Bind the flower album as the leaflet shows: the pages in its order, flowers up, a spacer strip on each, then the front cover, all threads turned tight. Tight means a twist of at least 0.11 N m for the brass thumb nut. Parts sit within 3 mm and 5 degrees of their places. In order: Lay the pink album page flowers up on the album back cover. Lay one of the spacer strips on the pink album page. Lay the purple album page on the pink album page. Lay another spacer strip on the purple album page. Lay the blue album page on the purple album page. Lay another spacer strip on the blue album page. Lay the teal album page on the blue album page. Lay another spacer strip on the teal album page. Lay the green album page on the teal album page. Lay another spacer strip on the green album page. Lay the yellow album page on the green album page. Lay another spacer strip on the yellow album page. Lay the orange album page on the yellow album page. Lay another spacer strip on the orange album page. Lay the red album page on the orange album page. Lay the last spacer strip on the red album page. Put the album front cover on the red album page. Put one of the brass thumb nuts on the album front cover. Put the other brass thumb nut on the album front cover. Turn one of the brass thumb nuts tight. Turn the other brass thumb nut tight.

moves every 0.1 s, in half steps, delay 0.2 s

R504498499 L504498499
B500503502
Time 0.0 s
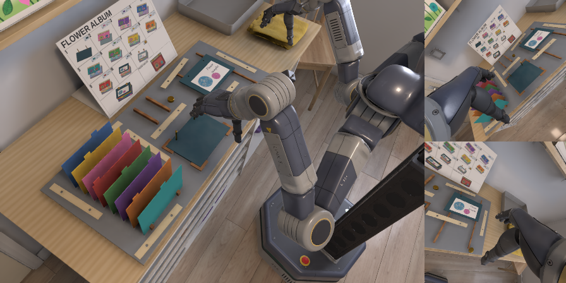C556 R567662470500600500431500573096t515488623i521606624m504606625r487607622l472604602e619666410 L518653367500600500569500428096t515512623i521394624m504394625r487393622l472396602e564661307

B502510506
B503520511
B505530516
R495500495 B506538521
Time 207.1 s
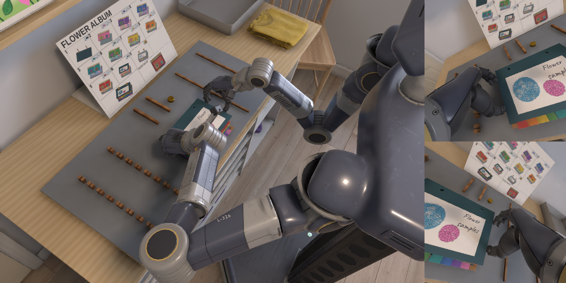C556 R521710430494600494423499564056t512512624i523583625m507584625r490540565l479539559e606706407 L492710384509598519590500457060t515491624i524416625m507415625r490460566l479461560e494650286

R501504497 L504504502
R500504496 L506504501
R500504496 L506502501
L506500501
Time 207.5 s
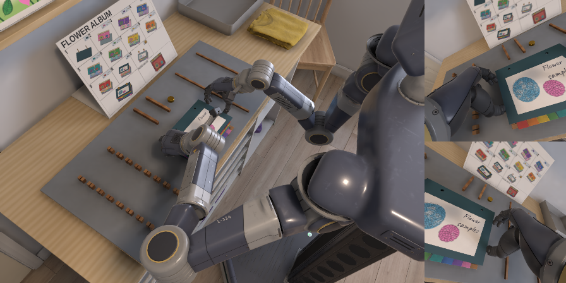C556 R521711429494600494424499564056t513512624i523583625m507584625r490540565l479539559e607706406 L492711384510598519589499455060t515490624i524416625m507415625r490460566l479461560e494651286

R500500496
L507500500
Lt503501500i500501500
R501500497 L507498503
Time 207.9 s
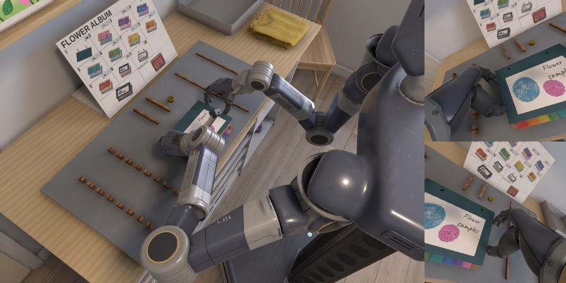C556 R521712429494600494424499565056t513512624i523583625m507584625r490540565l479539559e608706406 L492712384510598519589500455060t515490624i524415625m507415625r490460566l479461560e494651286

L507498503
L507500503
R501500497 Li501500500
R500502496 L506502501
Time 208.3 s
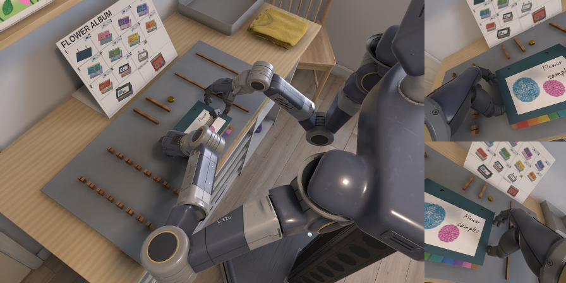C556 R521712429494600494424499564056t513512624i523583625m507584625r490540565l479539559e608706406 L492712384510598519589500455060t515491624i523416625m507415625r490460566l479461560e494652286

Lt503500500
hold
hold
R499502498501500502500 L507500503501500502500
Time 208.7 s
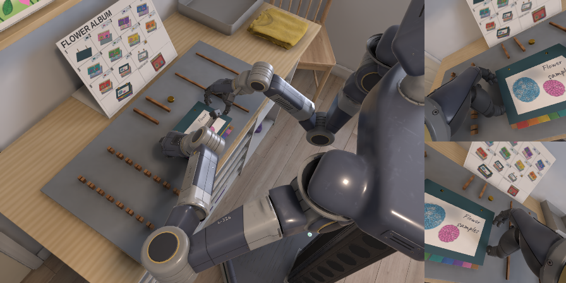C556 R521712429494600494424499564056t513512624i523583625m507584625r490540565l479539559e608706405 L492713384510598519589500455060t515491624i523416625m507415625r490460566l479461560e494652286

R499508498 L505504504e499502506
R501508497 L505506504i501500500e499502506
R501506497499498503500 L504506502e499502503
R499504498 L506504501e499502503
R499502498 L506502501501500502500t503504500i501495500m499496500
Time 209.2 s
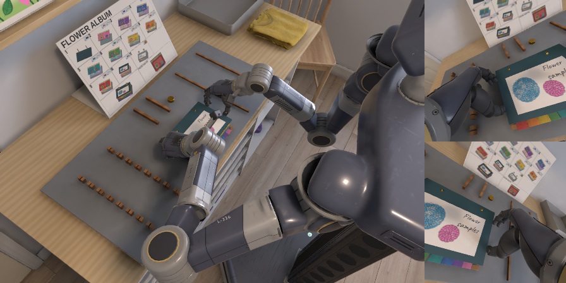C556 R521714429494600495424498565056t512512624i523583625m507584625r490540565l479539559e609707405 L492714384509598519590500455060t515491624i523416625m507415625r490460566l479461560e494653286

R502500499t502497500i501502500m500501500 L504498500t503506500i501493500m499495500
R504500502t502494500i501505500m500504500l500500501 L502498496t503507500i501493500
R506498506t502493500i501506500m500505500r500500501 L500498493
R509496511t502505500i500495500m500495500 L495496489t501495501i500503500m500504500
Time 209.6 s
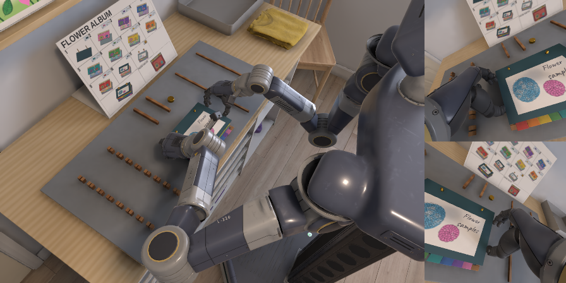C556 R521715429493600495423498564057t513512624i523583625m507584625r490540565l479539559e610707404 L492715384508598519590501456066t515493624i524412625m506412625r490460566l479461560e494653286

R512488516t501513500i500488500m500488500 L492486484t499486500i499512500m500512500
R518478522500502500500i500488500m500488500 L490478487500502500500t498487500i499512500m500512500
R535474533502504499500t500502500i500499500m500499500 L489472516498512501500t498490500i500512500m500511500
R554476544502508499500t501506499i500498499m500498499r500500498l500500498 L489468550496522505500t499498500i500505500m500505500e477462543
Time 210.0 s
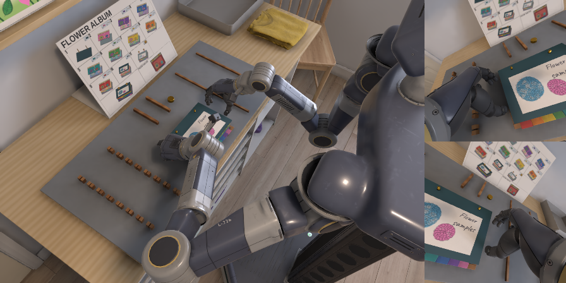C556 R523714432493600494423498564052t515514624i524581625m507581625r490540566l479539559e610707404 L490714382508598519589501455061t517491625i524414625m506416626r490460566l479461560e495652283

R572482554501510497500t500498500i500499500m500499500r499500500l501500500 L489470573494528506500t500498500i500505500m500503500e472456565
R580488561502512496500t500503500i500496500m500496500r500500499l501500500 L490476586494532506500t500501500i500501500e476462574
R582492560502512496500t500500501r500500501l500500501 L491482591495534508500t500496499i500503499m500503499r500500499l500500499e482472577
R584496559501512494500t500503500i500499500m500499500 L490490589497534507500t500498500i500501500m501500500r500500501l500499500e489478580
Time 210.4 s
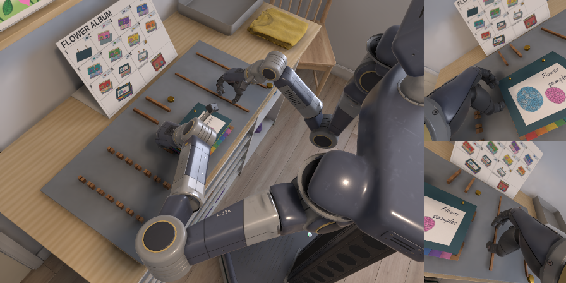C556 R533709441493600496427498568040t515520624i524576625m507576625r490540565l479539558e613707403 L487708391509598515582502443042t515482625i524425626m506426625r490460566l479461560e491644291

R583500557502512496500t500508499i499497500m500497500r500501498l500500498 L488494590497532507500t500496500i500502500m500501500r499500500
R581504558502512496500t500499500i499500500m500499500r500500501l500500501 L488498590495532508500t500499500i500500501m500499500r500500501
R581508558502512496500t500497500i500501500r500500501l500500501 L490502589495534508500
R580516556502512496500i501501500m500501500 L490508586495534508500t500501500i500499500l500501500
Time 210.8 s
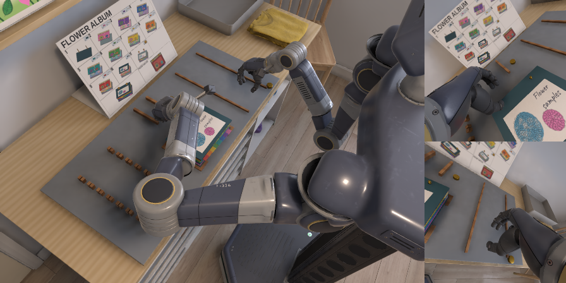C556 R551708455496600498433499574035t515523624i524573625m507573625r490540565l479539559e617708400 L484706411507599509564502423037t515480624i524427625m506427625r490460566l479461560e488639309

R572520552502510496500 L490516586495532508500
R564522545502510496500 L489522587497532507500e529526588
R547518534501508497500 L489528580497530507500e537530585
R532514520501504497500 L490530567497526507500
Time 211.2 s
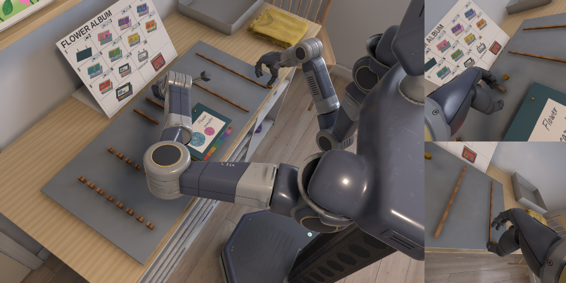C556 R568711467498600499440500580038t515520624i524573625m507573625r490540566l478539560e619708397 L482707431504600503542502409038t515479624i524427626m506427625r490460566l478461560e491641328

R515506509 L495526548498520504500
R504500500 L496520528499514503500
L497512511499506503500
R501498497
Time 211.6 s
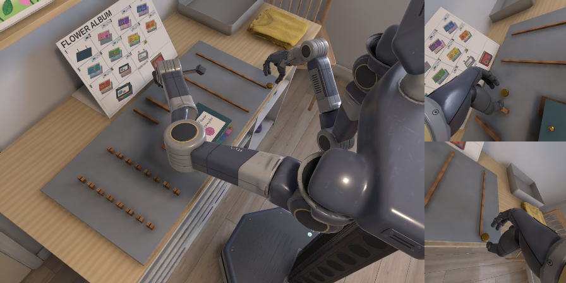C556 R576715473500600500443500582038t515520624i524573625m507573625r490540566l478539560e619707396 L480713447501600500523500403038t515479624i524427626m506427625r490460566l478461560e499647345

hold
hold
hold
R499512498 L502512496
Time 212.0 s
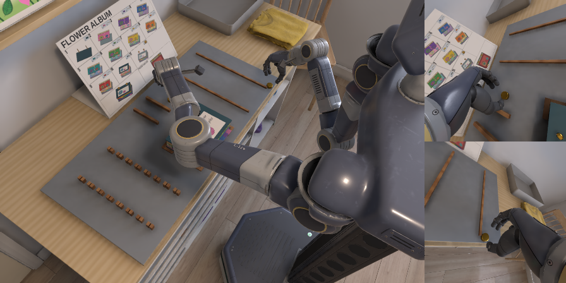C556 R576715473500600500443500582038t515520624i524573625m507573625r490540566l478539560e619707396 L479714449500600500521500402038t515479624i524426626m506427625r490460566l478461560e502648348

R499526498 L503526498
R501534497 L502534499
R501536497 L500534500
R501534497 L501532497
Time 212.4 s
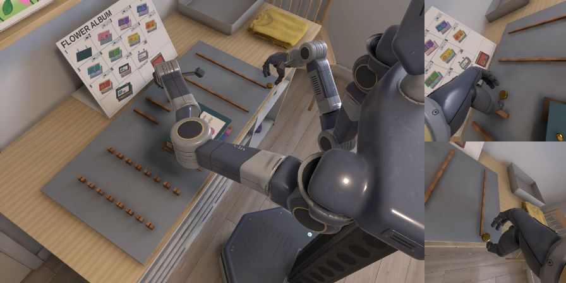C556 R576718473500600500443500582038t515520624i524573625m507573625r490540566l478539560e620707394 L479718449500600500521500402038t515479624i524427626m506427625r490460566l478461560e502650349

R501526497 L502526496
R501514497 L502514496
hold
hold
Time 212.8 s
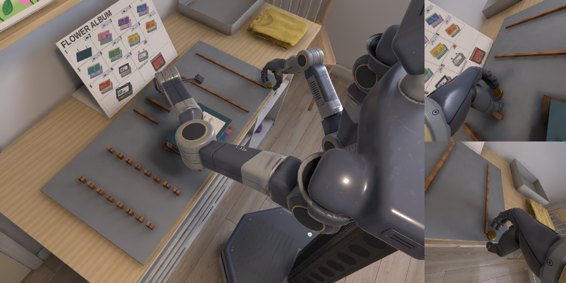C556 R576725473500600500443500582038t515520624i524573625m507573625r490540566l478539560e622707390 L479725449500600500521500402038t515479624i524427625m506427625r490460566l478461560e505655351

Rt500504500i500496500m500496500 L501504497t500496500i500504500m500504500
Rt500505500 Lt500495500i500505500
Rt500505500i500495500m500496500 Li500505500m500504500
Rt500504500i500495500m500496500 Lt500494500i500506500m500504500
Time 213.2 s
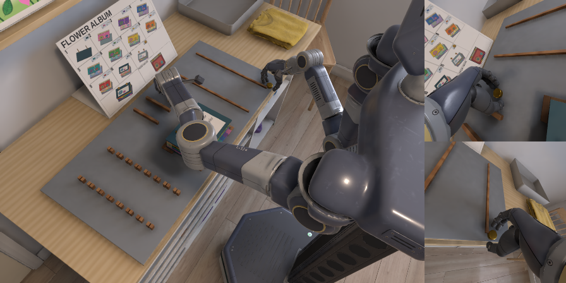C556 R576725473500600500443500582037t515521624i524573625m507572625r490540566l478539560e622707390 L479725449500600500521500402037t515480624i524427625m506428625r490460566l478461560e505655351

Rt500504500i500494500m500496500 Lt500494500i500507500m500504501
Ri499494499m500496500 Lt500494499i500507499m500504500
Rt500504500i499493499m500496500 Lt500494500i500509499m500505500
Rt500504500i499493499m500496500 Lt500495500i499509499m500506500
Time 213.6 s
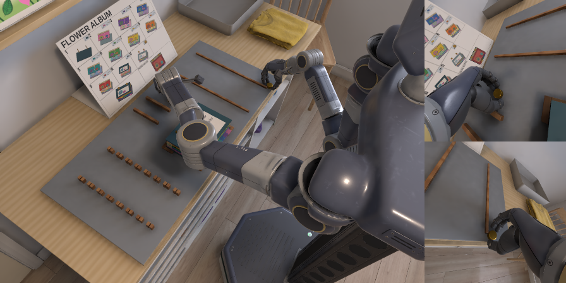C556 R576725473500600500443500582026t515527624i524570626m507567625r490540566l478539560e622707390 L479725449500600501521501402030t515476625i524430626m506433625r490460566l478461560e505655351

Rt500499500i500495500m499500500 Lt500496500m500505500
Rt499500500i500501500m500499500 Lt500499499i499501499m500501499
Rt500506499i500499500m500497499r500500499l501500499 Lt500494498i499503499m500503498r500500499l501499499
Rt501511497i499496498m500495498r500500497l501500497 Lt501489497i499505498m500506497r500500497l501500497
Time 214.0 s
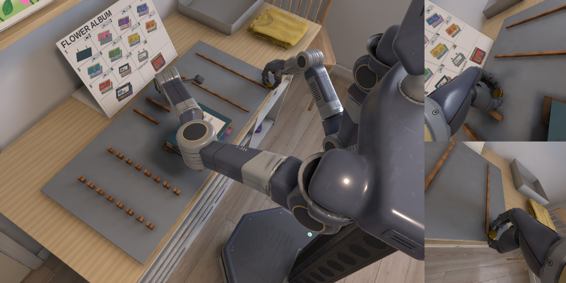C556 R576725473500600500443500582021t515528625i524564625m506564625r490540566l478539560e622707390 L479725449500600501521501402019t515472625i524437626m506437626r490460566l478461560e505655351

Rt501513496i499494498m500493497 Lt501487496i499507498m500507497l501500497
Rr500500497l501500497 Lt501487497r500500497l501500497
Rt500509498r500500497 Lr500500497l501500497
Rt500508498i499495499m499495499r500500497l500500498 Lr500500497
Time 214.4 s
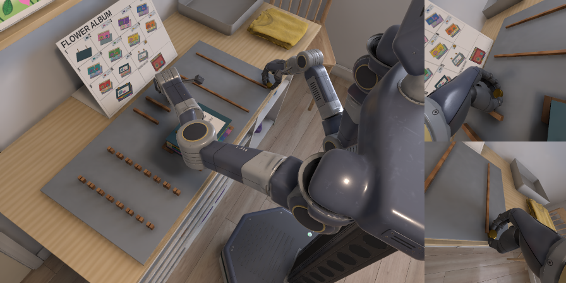C556 R576725473500600500443500582018t515531624i524565625m506563625r490540564l479539557e622707390 L479725449500600500521500402018t515471624i524437625m506438625r490460564l479461557e505655351

Rt500507498m499496499r500500497l500500498 Lr500500497l500500498
R502498499r500500497l500500498 L502500496
R502484499t500509498m500495498l500501498 L502488496r500499497l500499498
R498466497t500508498m500496498r499501498l500501498 L503472493
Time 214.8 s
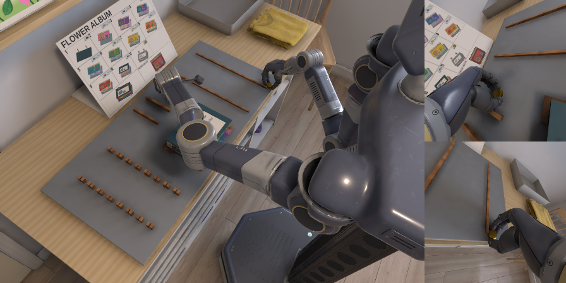C556 R576725473500600500443500582018t515530624i523564625m506563625r491540560l479539555e622707390 L479725449500600500521500402018t515470624i524437625m506438625r491460560l479461554e505655351

R485452488500492500500 L503450486500502500500e476470477
R469448477500482500500i500496499m500496499r500501499l500501499 L505438474500504500500r499499499l500499499e467462462
R451448467500474500500r500501499l500501499 L509434450500506500500e456462440
R437452459500466500500 L512438429500508500500e453466421
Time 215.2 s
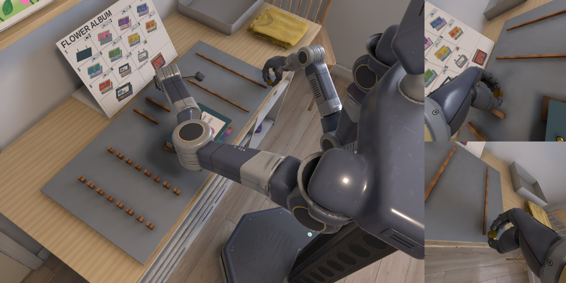C556 R574719472500600500441500581018t515530624i523564625m506563625r490541558l479540552e621707393 L479719448500600500520500402018t515471624i524438625m506438625r491459558l479460552e502651348

R432458455500462500500 L514454413499510498500r500499499l500499499e460478409
R432466455500464500500r500501499 L518472404501512497500e467486402
R432476455500464500500 L517488400499512498500
R432484455499462503500 L519502398499512498500
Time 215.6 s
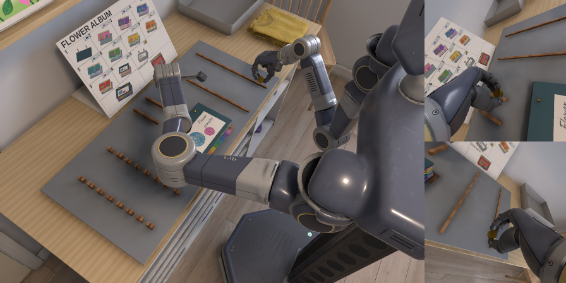C556 R561709464500600500423500564018t515530624i524564625m506563625r490541557l478541551e616707401 L482707434499600500514500401018t515471624i524438625m506438625r490459557l479459551e492644331

R433492457499462503500 L518508408499512498500
R433496457500464500500 L516510419500512500500e500508425
R433498457500464500500 L511510439500508500500
R433500457498462501500 L508508460499506498500
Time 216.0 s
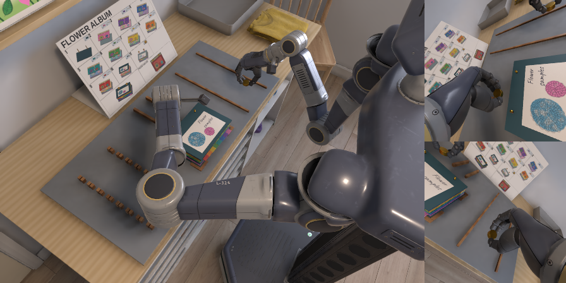C556 R546705455500600500408500540018t515530624i524564625m506563625r490542556l478541551e611706407 L485706413500600500506500400018t515471624i524438625m506438625r490458556l478458551e489644309

R433500457499462503500 L507504481
R433498457501464502500t500510498i499495499m500495498r499501500
R435500456500464500500t501511497
R435502456498462501500t501512497i499494499m500494498
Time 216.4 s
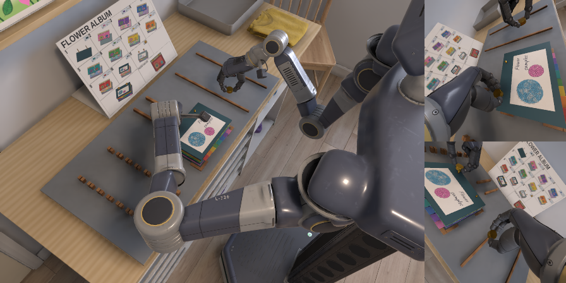C556 R531706445500600500401500512018t515530624i524564625m506563625r490542556l478541551e604704412 L487708403500600500501500400018t515471624i524438625m506438625r490458556l478458551e490645300

R433504457499462503500i499494498
R433506457501464502500
R440506460501466502500m500494497
R446506463499470503500
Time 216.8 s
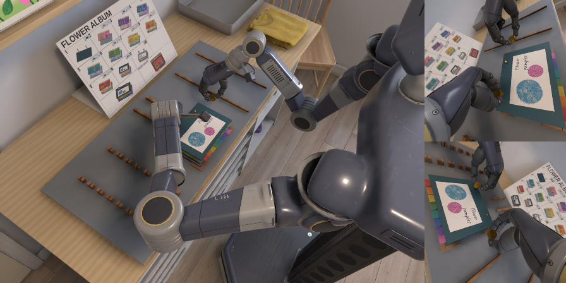C556 R515706435500600500402500483017t515530624i524564625m506563625r489543556l478541551e596701417 L487708403500600500501500400018t515471624i524438625m506438625r490458556l478458551e490645300

R459506472498478501500
R475504483500486500500
R490500492499492503500t500510498i499495499m500496499
Rt500508498i499496499m500497499
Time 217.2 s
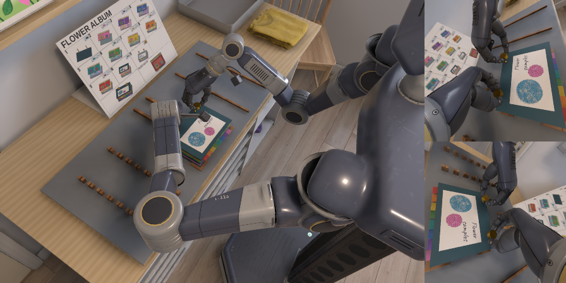C556 R503708427501600500408501461017t515530624i524563625m506562625r489543556l478541551e588697420 L487708403500600500501500400018t515471624i524438625m506438625r490458556l478458551e490645300

R503498501
L502500499
Rm500496498
hold
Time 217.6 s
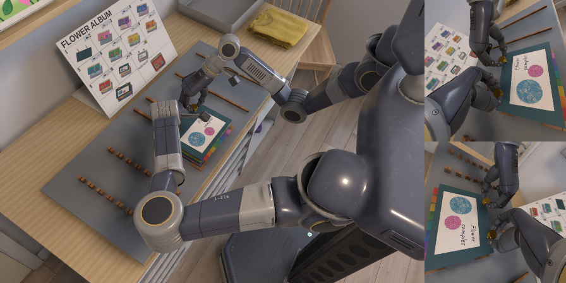C556 R501708426500600500409499458018t515530624i524564625m506563625r489543556l478541551e587696421 L487708403500600500501500400018t515471624i524438625m506438625r490458556l478458551e490645300

hold
R503500501
hold
hold
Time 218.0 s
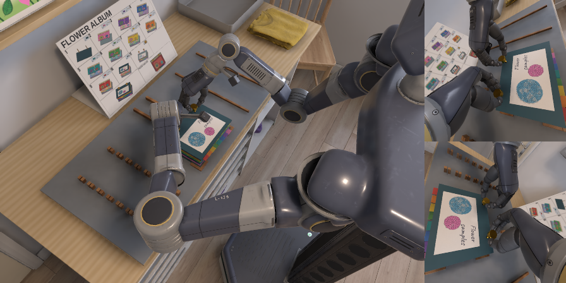C556 R501708426500600500409499458018t515530624i524564625m506563625r489543556l478541551e587696421 L487709403500600500501500400018t515471624i524438625m506438625r490458556l478458551e490645300

hold
R504504500 L502502499
R506508501 L502506499
R506508501 L502506499
R503506501 L502504499
R503504501 L500502500
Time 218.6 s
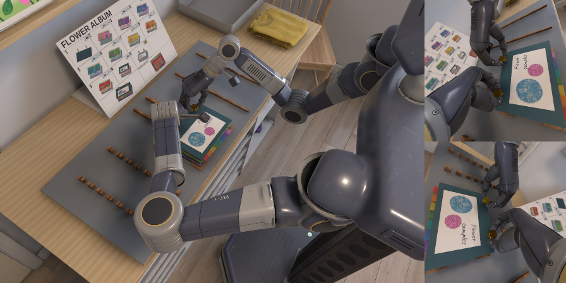C556 R502710427500600500409499458018t515530624i524564625m506563625r489543556l478541551e587697420 L487709403500600500501500400018t515471624i524438625m506438625r490458556l478458551e490646300

R502502499 L500502500
R502502499
L503502498
R503502498 Lt500487496m499506498r500499499
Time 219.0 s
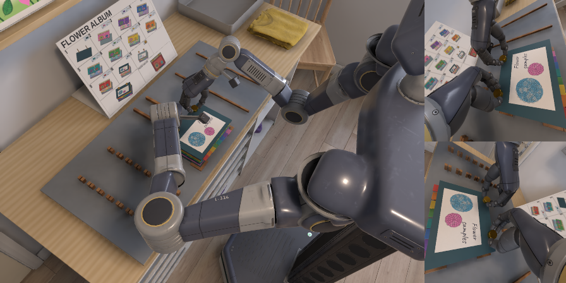C556 R502711427500600500409499458018t515530624i524564625m506563625r489543556l478541551e588697420 L487710403500600500501500400018t515471624i524438625m506438625r490458556l478458551e490646300

L504502500
R503502501 L503502501
Rt501509498
R501500502 L502504499
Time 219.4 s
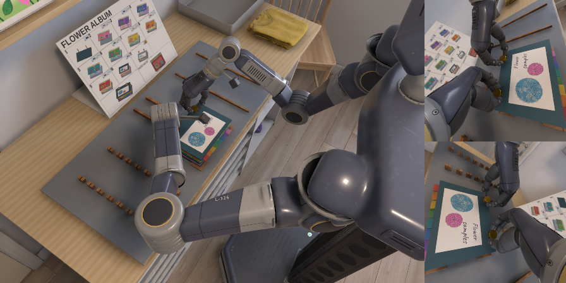C556 R502711427500600500409499458018t515530624i524564625m506563625r489543556l478541551e588697420 L487710403500600500501500400018t514470624i524438625m505438625r490457556l478458551e490646300

Rt501510497i499495498
Rm500495499
hold
R500498500t501510497
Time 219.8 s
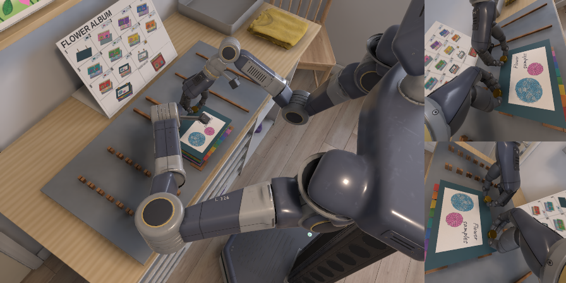C556 R502712427500600500409499458018t515530624i524564625m506563625r489543556l478541551e588697420 L487711403500600500501500400017t514470624i524438625m505438625r490457556l478458551e490647300

Rt501512497i499494499m500495498
hold
L502498499
L504494500
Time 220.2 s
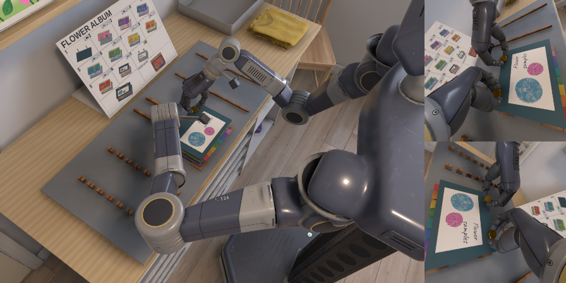C556 R502712427500600500409499458018t515530624i524564625m506562625r489543556l478541551e588697420 L487711403500600500501500400017t514470624i524438625m505438625r490457556l478458551e490647300

hold
L502500499
L502502499
L500502500
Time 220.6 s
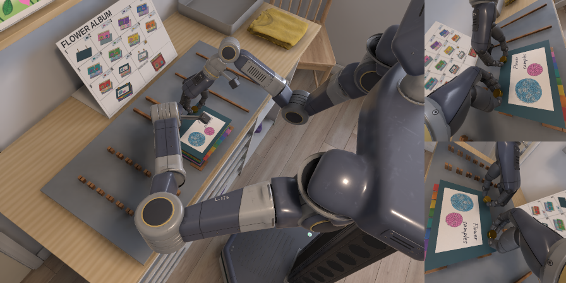C556 R502712427500600500409499458018t515530624i524564625m506562625r489543556l478541551e588697420 L487710403500600500501500400018t514470624i524438625m505438625r490457556l478458551e490646300

L502502499
hold
L503502498
hold
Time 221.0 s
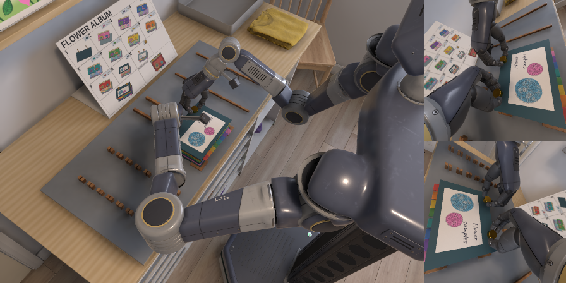C556 R502712427500600500409499458018t515530624i524564625m506562625r489543556l478541551e588697420 L487711403500600500501500400017t514470624i524438625m505438625r490457556l478458551e490647300

L502502499
L500502500
hold
L502500499
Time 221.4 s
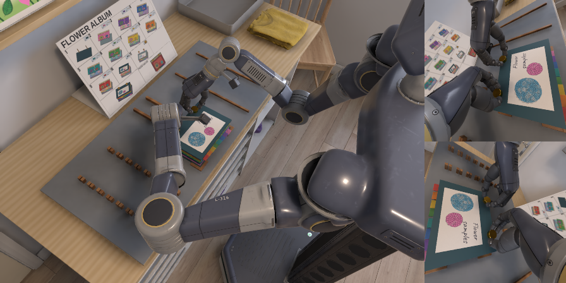C556 R502712427500600499409499458018t515530624i524564625m506562625r489543556l478541551e588697420 L487711403500600500501500400017t514470624i524437625m505437625r490457556l478458551e490647300

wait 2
R503498501500520500500 L502500499500520500500t500492498i500504499m501505498
R502498499500544500500i499493498m499494498 L502498499500540500500
R502500499502566499500t501512496 L503498498500550500500t500490498i499505499m500506498e503520520
R502498499502584499500t501513496 L503500498500556500500m500507497
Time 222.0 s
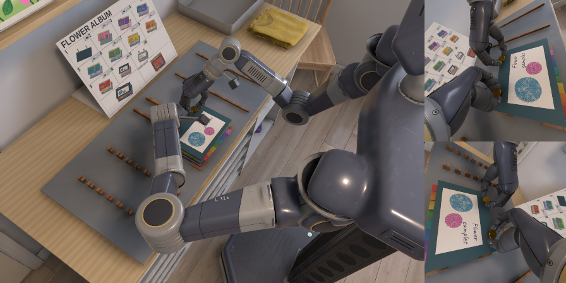C556 R502712427500600499407499463017t515531624i524564625m506563625r489543556l478541551e589698419 L487711403500600500495500400017t515470624i524437625m505437625r490457556l478458551e490648301

R502498499500592500500m500495498 L503498498500558500500t500490497i499506498m500508497
R502498499500592500500 L502498499500558500500
R500498500500592500500 L502498499500558500500t501489497i499507498m500509497e502500553
R500498500500590500500 L503498498501558502500t501488496
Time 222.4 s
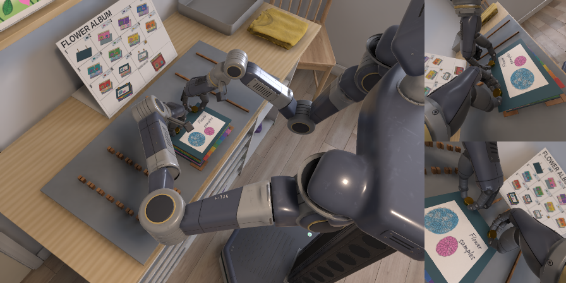C556 R502712427500600500402500522017t515530624i524564625m506562625r489543556l478541551e592701412 L487711403500600500455500411017t514469624i524437626m506437626r490457556l478458551e491653306

R500496500500574500500 L503498498501554502500
R500496500500552500500t501510497i499496498m500496498 L503498498500546500500t501491498i499504499m500507497
R501498502500526500500t501504499i500499499m500499499 Lt500497499i500501499m500502499
Rt501500500i500501500m500501500 Lt500501500i500499500m500499500
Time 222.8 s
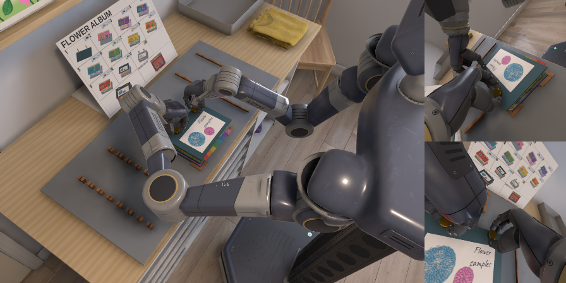C556 R502711426500600500435500576017t514530624i524563625m506562625r489543556l478541551e587700408 L487711403500600500422500438017t514470624i524438625m506437626r490457556l478458551e491653318

Rt501499500i500503501m500503501 L501498497500502500500t500501500i500497500m500497500
R502498499t501498500i500504501m500504501 L501498497500500500500t500502500i500496500m500496500
R502500499502482499500t500497500i500505500m500505500 L502500499498482501500t500504500i500495500m500496500e497496483
R502500499502460499500t500495500i500505500m500507500r500498503l500499501 L502500499498460501500t501506500i500493500m500493499r500501504l500502504
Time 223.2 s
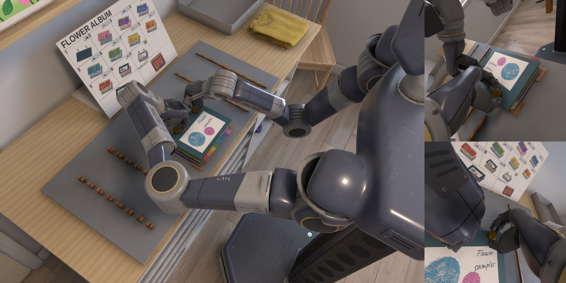C556 R502711427499600500444500583021t514527625i524564625m506563625r489543556l478541551e586699407 L487711403500600500415500447021t514472624i524437625m506435626r490457556l478458551e492652322

R504500500499436498500t500496500i500504500r501497504l501498505 L502498499500436500500t501504500m500495499r500501503l500501503
R503498501498418501500t501498500r500498506l500499504 L503498498501418502500r500502506l501502506e495498423
R503498501499416503500l500499503 L504498500501416502500i499499500r500501504
R503498501501420502500r500500502l500500502 L503498501500418500500m500501500l500500503
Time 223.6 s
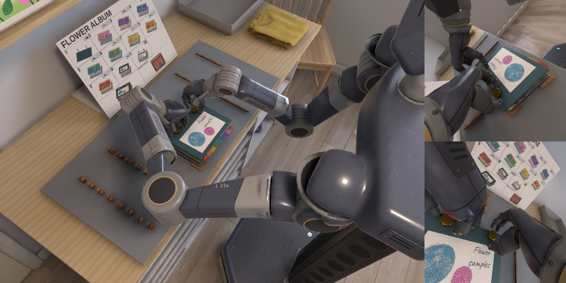C556 R502711427500600500423500564032t514523624i524570625m506570625r490541559l478540553e589701409 L487711403500600499434499425033t515477624i524430625m506429625r490458559l478460553e491653313

R503500501500424500500r500500502e500492533 L501498502500424500500r500500502l500500502
R501498502500430500500r500500502l501500502 L503500501502430499500r500500502l500500502e496472482
R501498502500432500500r500500502 L504500500502432499500r500500502e504512491
R502500499498428501500r500500502l500500502 L506498499500428500500r500500502e513554499
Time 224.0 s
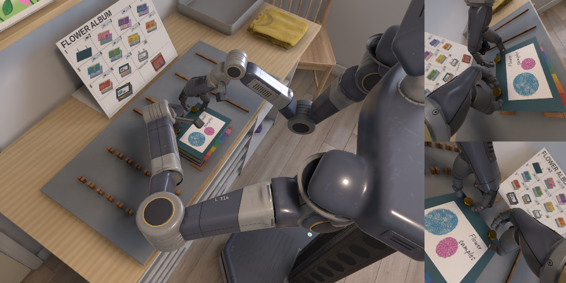C556 R502711426500600500400500507034t515522624i524571625m506571625r490540563l478540557e592701414 L487711403500600499490499400034t515477624i523429625m506429625r490459563l478460558e490647301

R502498499498424501500 L503498501500422500500e516564514
R503498501500418500500l500500501 L500498500501416502500
R503500501500412500500t500502500i500499500m500498500 L500498500498410501500i500501500m500501500
R502498499500410500500t500505500i500495500m500495500 L500498500498408501500t500496500i500504500m500504500
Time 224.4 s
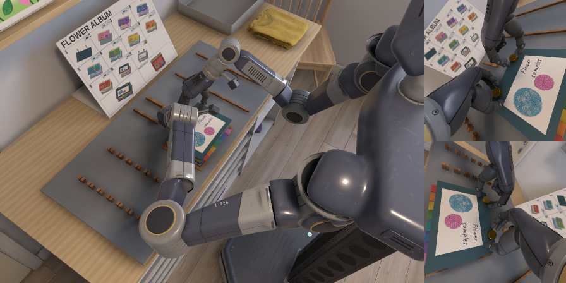C556 R502711427500600500411500454034t515522624i524571625m506571625r490540566l478539559e588696422 L487711403501600500544500410034t515478624i523429625m506429625r490459565l479461559e492655300

R502498499501410502500t500505500m500495500 L502500499498408501500e511520582
R502498499499422503500t500505500i500495500m500495500 L502502499498422501500i500504500m500504500
R502498499498442501500t500505500i500495500m500495500 L502500499498440501500t500497500i500504500m500504500
R501498497500464500500t500504500i500495500m500495500 L502500496497462499500t500497500i500504500m500504500
